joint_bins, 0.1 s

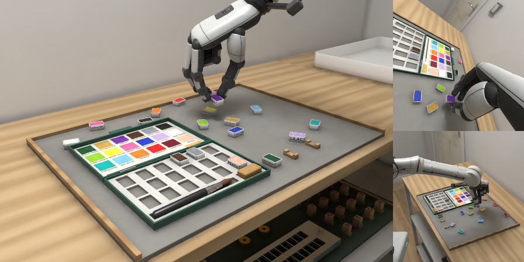R joints -14 18 92 24 67 -112, 612 273 75, 13 2 -99, 7 100 3, 12, tips 21 49 176, 34 84 178, 9 81 177, -15 59 84, -31 58 76. Torso joints 324. Base. Camera -175 458 339, 90 -17 -41, -19 -98 -1

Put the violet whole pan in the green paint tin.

119 117 142 133 117 129 0 128 128 128 128 128 128 128 128 128 128 128 128 128 128 128 128 128 128 128
